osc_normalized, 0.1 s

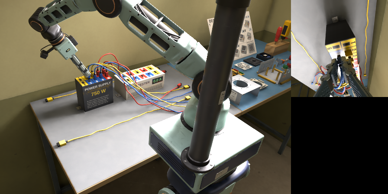R 569 175 191, -1 -49 -87, 100 0 -1, 11. Base. Camera -370 523 717, 67 -49 -55, -56 -82 4

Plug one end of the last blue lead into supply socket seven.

[-0.003, -0.002, -0.016, 0.000, 0.000, 0.000, 1.00, 0.000, 0.000, 0.000]
